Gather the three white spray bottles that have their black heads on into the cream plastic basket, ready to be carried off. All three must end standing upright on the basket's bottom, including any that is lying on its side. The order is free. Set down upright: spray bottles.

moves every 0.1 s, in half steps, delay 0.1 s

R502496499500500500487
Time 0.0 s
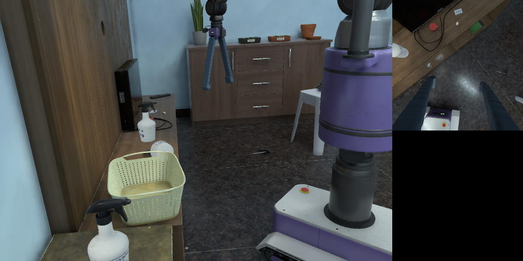C519 R529595699500600500565500576190e575411640

R496496493
R487498481500500500474
R473500460498502501500
R456502435496504499486
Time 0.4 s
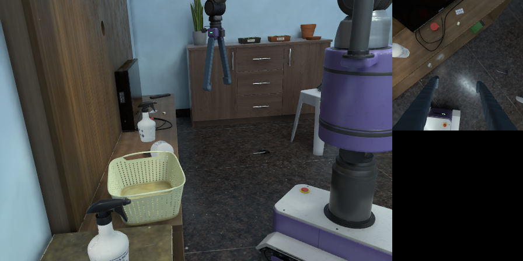C519 R526595695500600499566501575163e572410638

R442504414489506499500
R432508400481510499500
R428508393475516500500
R426508392473518499500
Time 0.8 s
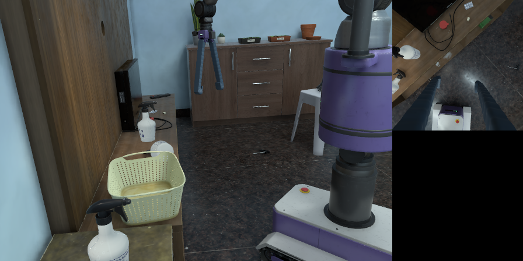C519 R514597678502599490570506571150e565413634

R425508390470518498500
R425508390468518498500
R426508392468518498500
R427506391470518498500
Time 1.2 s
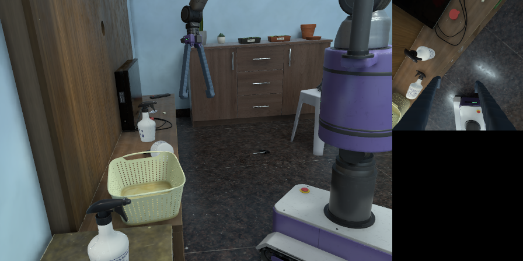C519 R497599654502595470580516558150e555423631

R427508391470516496500
R426506392470516496500
R426508393469518494500
R427508389467518494500
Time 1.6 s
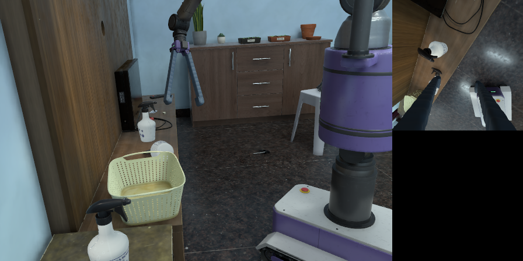C519 R479601628503586450588521543150e542442629

R427512389469516494500
R429514390471514493500
R437516397478512495500
R446520407485508498500
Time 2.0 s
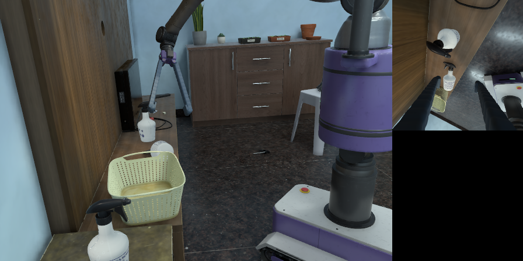C519 R464605604504575435593522530150e532460624

R464520429490506501500
R484522455
R495510481
hold
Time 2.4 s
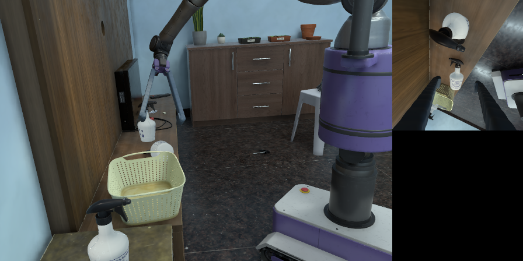C519 R459609594503573431594522527150e528465620

hold
hold
hold
hold
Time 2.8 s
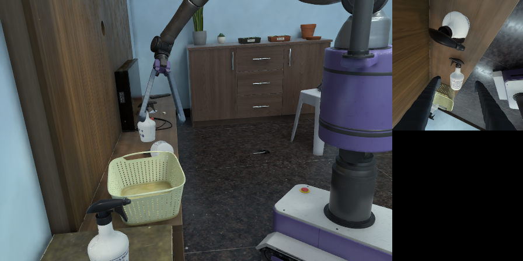C519 R459609593502572431594523527150e528465621

R500494500
hold
hold
R501496498
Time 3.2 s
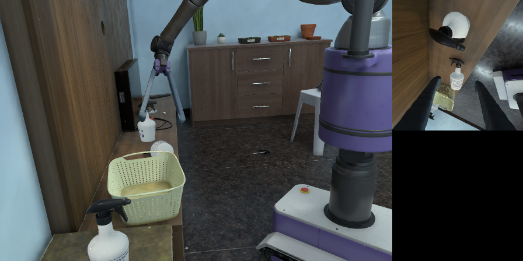C519 R458609594502572431594523527150e528465621

hold
R501498498
R499508490
R500522477
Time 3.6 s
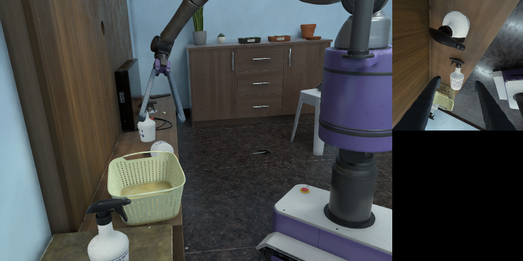C519 R459609593502572431594523527150e528465620

R499544457
R498564438498498501500
R499578426
R500578423498498501500
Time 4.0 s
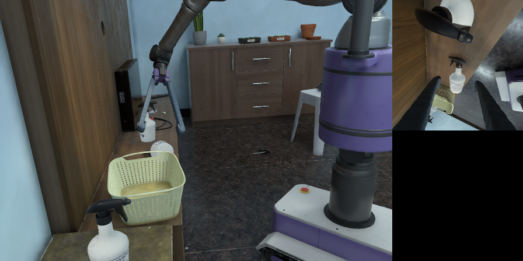C519 R458623580503572430593523528150e523473615

R501564435500500500500
R502548452
R499528467
R501518479501500502460
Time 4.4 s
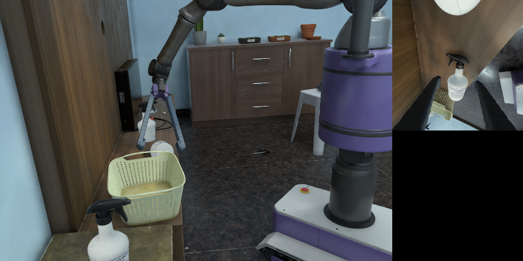C519 R458634570504571430593523528150e520480610

R502508491501500502460
R501500496500502500460
hold
R502496499500500500500
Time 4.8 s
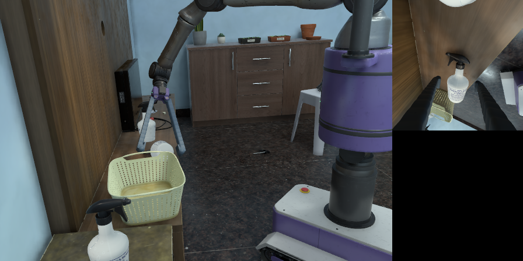C519 R458637568503571430593523527146e520480609

R502496499500498500460
R502496499500500500462
hold
hold
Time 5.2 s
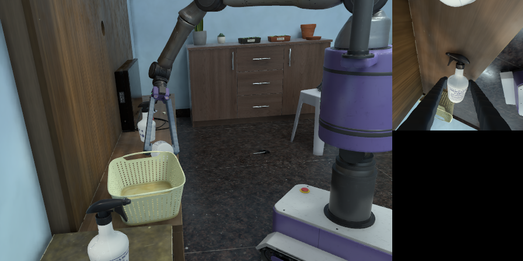C519 R458636568503571430593523527089e520480609

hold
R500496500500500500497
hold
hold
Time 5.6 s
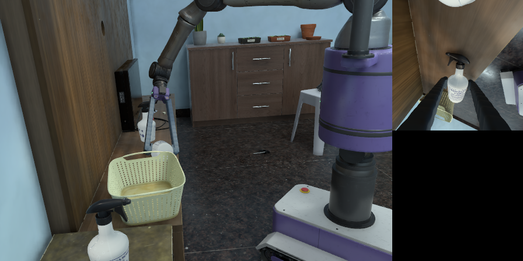C519 R458636568503571430593523527087e520480609

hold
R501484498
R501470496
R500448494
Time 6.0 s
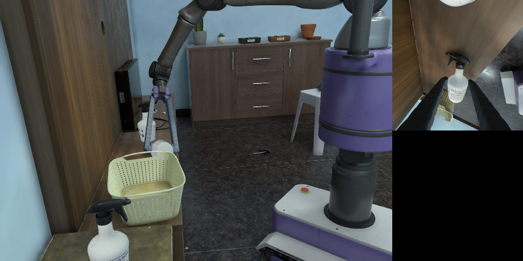C519 R458635568503571430593523527087e520480609

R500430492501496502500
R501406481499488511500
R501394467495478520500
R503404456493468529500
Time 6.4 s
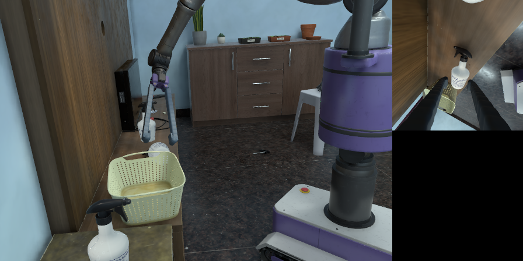C519 R458618564502571430590529532088e521465607

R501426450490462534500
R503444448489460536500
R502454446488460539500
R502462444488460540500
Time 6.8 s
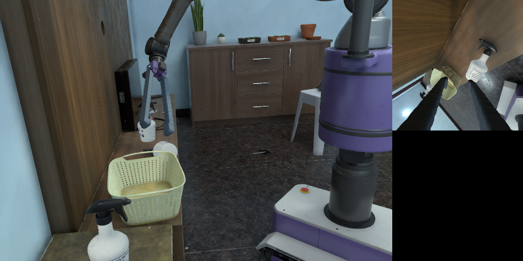C519 R458603553504568427567553552088e521452602

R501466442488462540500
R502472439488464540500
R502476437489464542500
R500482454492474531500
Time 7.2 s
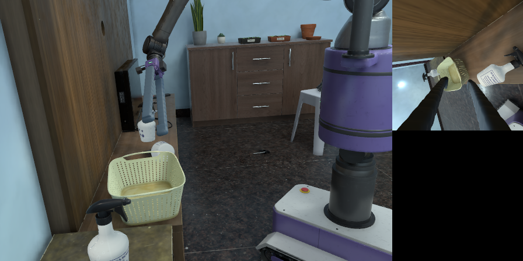C519 R458597539505563422525574562085e520448595

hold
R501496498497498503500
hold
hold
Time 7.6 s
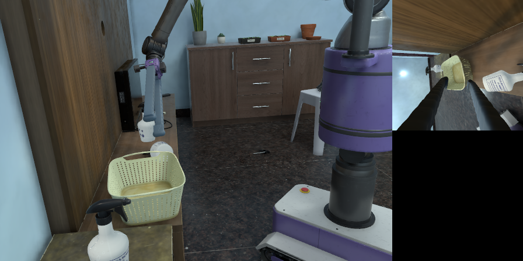C519 R458596537505561421517577561085e519448594

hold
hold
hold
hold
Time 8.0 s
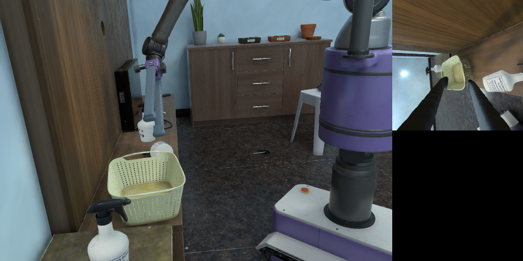C519 R458596537505561421518577561085e519449594

R501492510500500500522
R498486525501502498540
R497482551503508489538
R496484569506516478536
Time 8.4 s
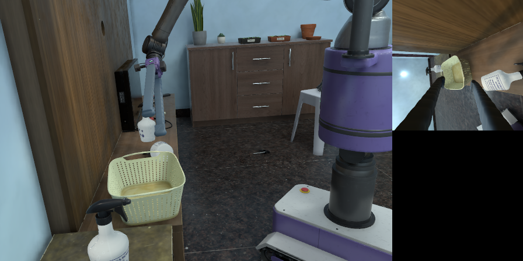C519 R458594541505562421520577561126e520449596

R495492582508524469500
R495500582509530463500
R495510584510534460500
R495514584512534460500
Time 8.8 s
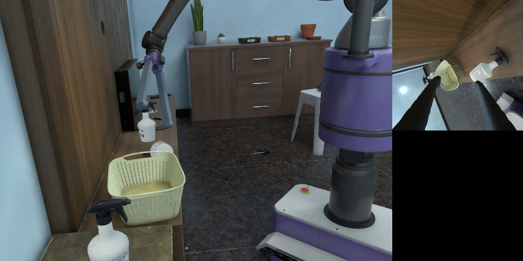C519 R457594561506565424554561557150e523452605

R495520584512534460500
R496526580512534461500
R495534576512536461500
R498540569513536463500
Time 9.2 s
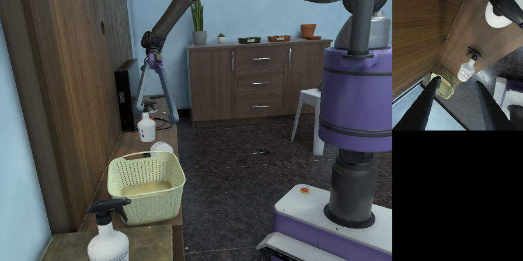C519 R456600577508569428580539546150e524459611

R497554551513530470500
R500560531508524477500
R503552510505514488500
R501532498503506497500
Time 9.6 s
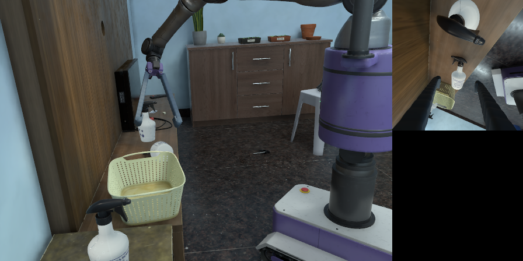C519 R456612587509572431594517530150e524472615

R500510494
hold
hold
hold
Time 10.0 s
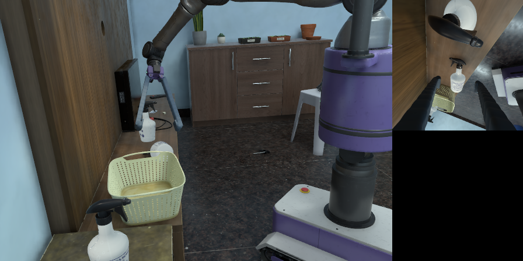C519 R455615586508573432594516529150e523474615

R502504491
R504514482
R503532466
R505548455
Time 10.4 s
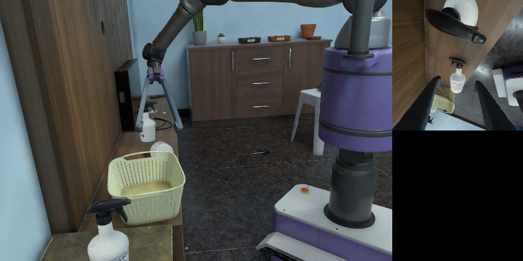C519 R456619582508573432594517529150e522475613

R507560442
R509562440500500500500
R507550448
R506538461
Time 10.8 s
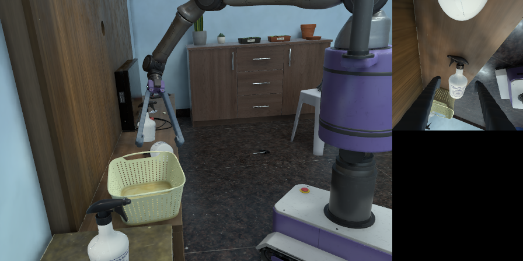C519 R457632570509572432594516529150e519481608

R503524474
R504514482
R502506491
hold
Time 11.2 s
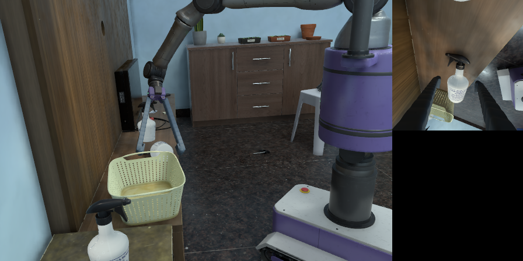C519 R458637566508573432594516529150e518483606

hold
R500494500500500500460
R500496500500500500460
R502496499500500500460
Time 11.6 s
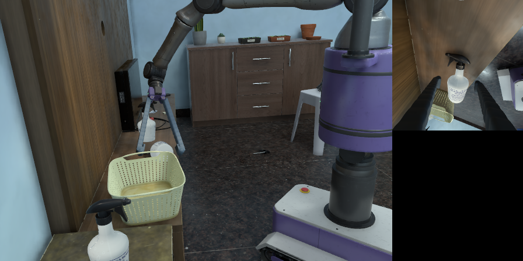C519 R458637566508573432594516529139e518483606

R501496498500500500460
R500496500500500500474
hold
hold
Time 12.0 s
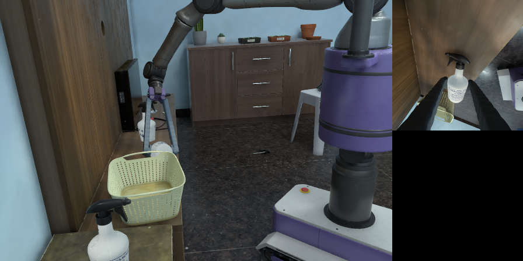C519 R458637566509572432594516529087e518483606

hold
hold
R501484498
R501470496
R501448496
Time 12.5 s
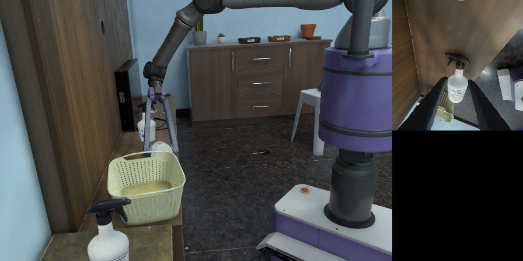C519 R458636566508572431594516529085e518482606

R502430491501498502500
R501408479496488509500
R501394467493478519500
R501404456491470529500
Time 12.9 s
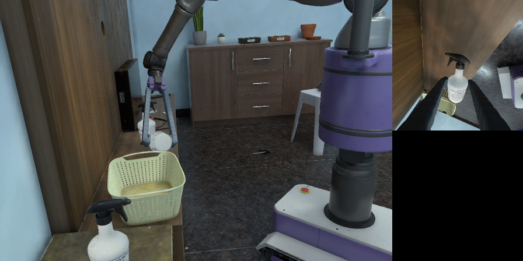C519 R458622563507572431593520531085e519467604

R502424452487464537500
R501444450486462539500
R501454448486462539500
R502462446486464541500
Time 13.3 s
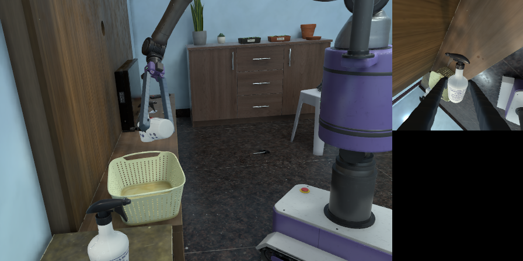C519 R458605553506569428574546550085e520453600

R501466442487464543500
R501470442489464542500
R501474440489466542500
R500478438489466544500
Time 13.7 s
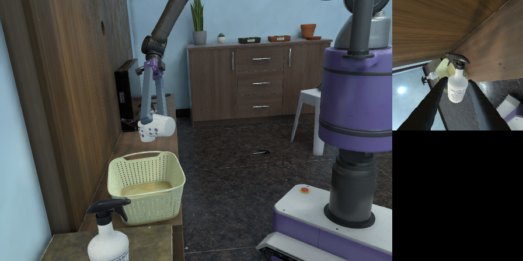C519 R458597539505564423535571562085e519448594

R502482437487466545500
R502484437489468544500
R502484437488470547500
R501486435490470546500
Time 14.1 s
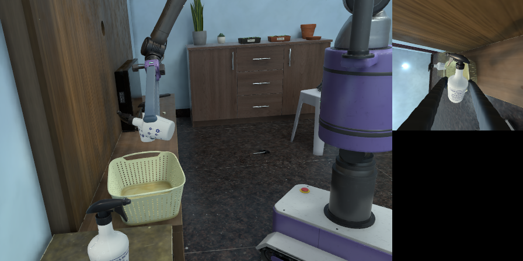C519 R458595527504560420498580560085e518447590

R502490437490470546500
R501492435490470548500
R501492435490470548500
R502494437490472548500
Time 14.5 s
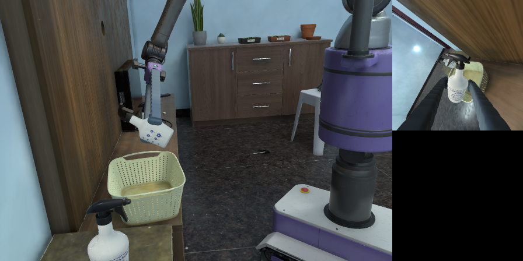C519 R458593513503555416457576548085e516447584

R501496435490474548500
R501498435490474548500
R501498435491474550500
R501498435491476550500
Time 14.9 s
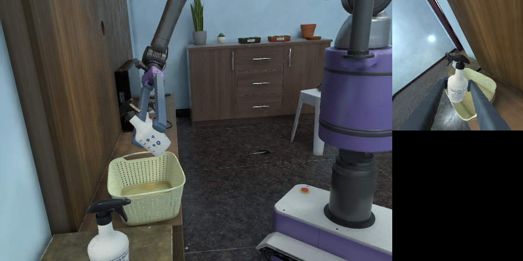C519 R458593499502550413423556531085e514449577

R501498435491476550500
R501498427491476550500
R502498421491478550500
R502498413493482543500
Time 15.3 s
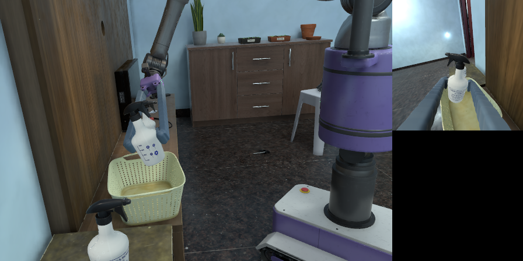C519 R457593485501544410404525511085e511453569

R502500413494488533500
R502500431496494518500
R502496460498498507500
R500496484
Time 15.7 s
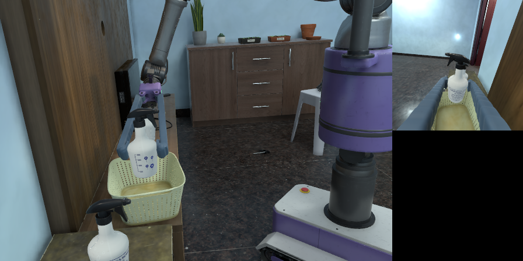C519 R458593466500541409400500500085e509455557

R500496494
hold
hold
R502510501
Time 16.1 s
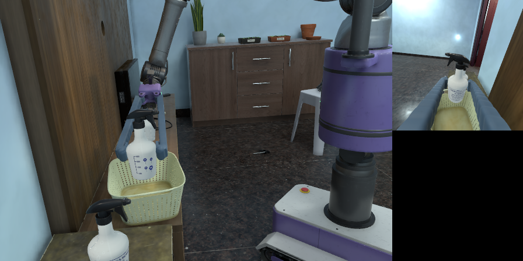C519 R457593465500540408400500500085e509455557

R502524506502500499500
R501550510506502500500
R502572514510502499500
R501592510508502500500
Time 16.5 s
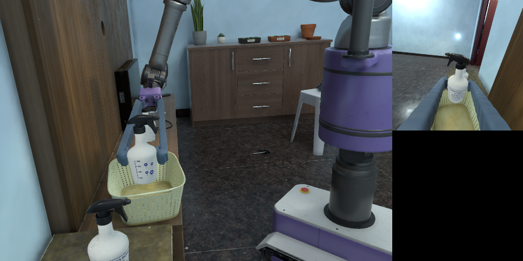C519 R458602467500543410400500500085e507462557

R500598506
R501584502502502501500
R501562502502502501500
R500540500
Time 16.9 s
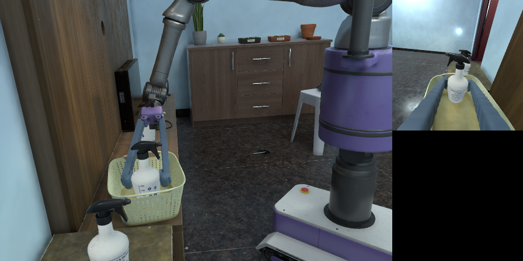C519 R458621468500544410400501500085e505478558

R499526498
R502518499
R502516499502500499522
R502508499
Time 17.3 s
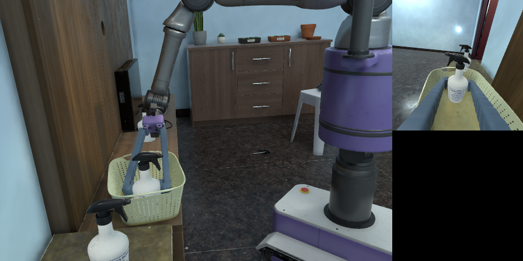C519 R458628468500546411400500500087e505482558

hold
R500496500
hold
hold
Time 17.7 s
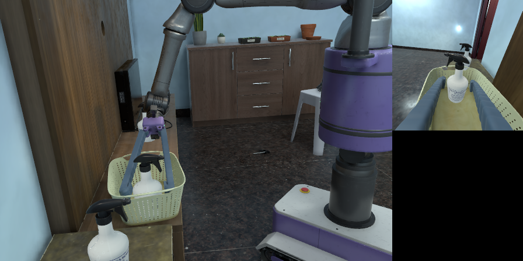C519 R458629468500546411400501500108e505482557

hold
hold
hold
hold
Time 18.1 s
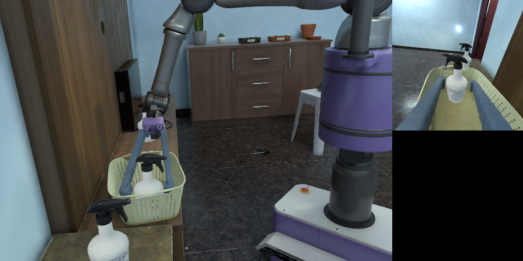C519 R458629468500546411400501500108e505482557

hold
hold
hold
hold
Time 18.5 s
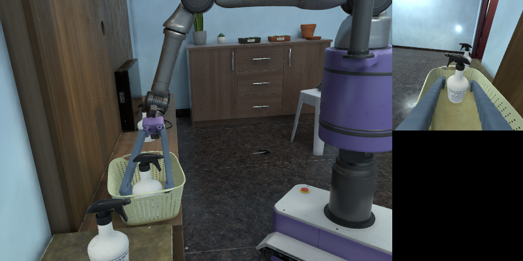C519 R458629468500546411400501500108e505482557

hold
hold
hold
R501492510
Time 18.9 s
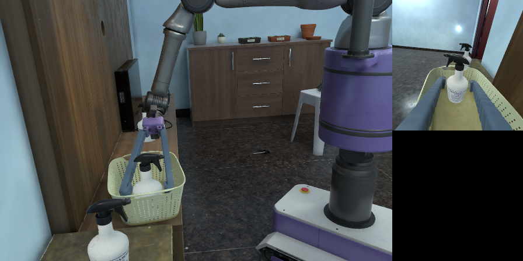C519 R458629468500546411400501500108e505482557

R500484525
R501472549
R502460570500500500500
R501446589499504498500
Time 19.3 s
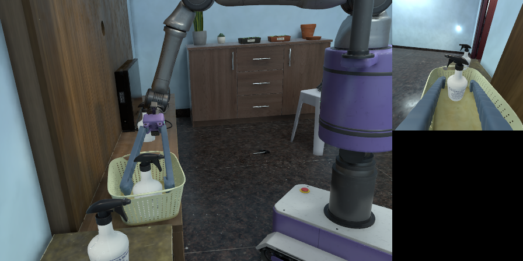C519 R458625476499546411400500501108e506477565

R497438598501506496497
R496430600504508493500
R490424596507508488500
R487418592510508483500
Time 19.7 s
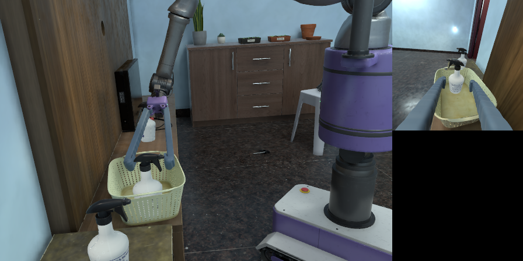C519 R457611497495547412400504508105e511462579

R485418593515508477495
R485428597520508474500
R482438604523510471500
R482452610527514470500
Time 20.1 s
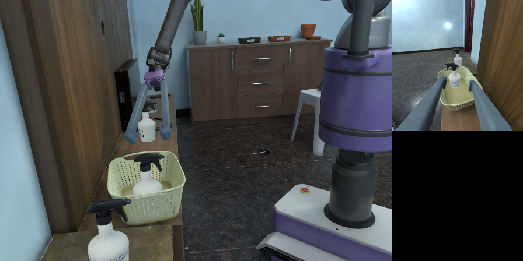C519 R454597516497556417403517515100e516448585

R478460613528516472500
R478466618530520473500
R478472620532524473500
R478476618533526475500
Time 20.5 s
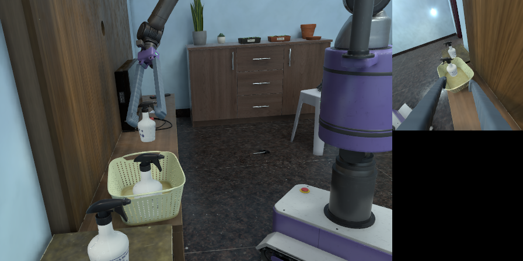C519 R449587544501573432413534536100e523434590

R476480618533526477500
R477484622534530479500
R478484620534532481500
R478484620535534482500
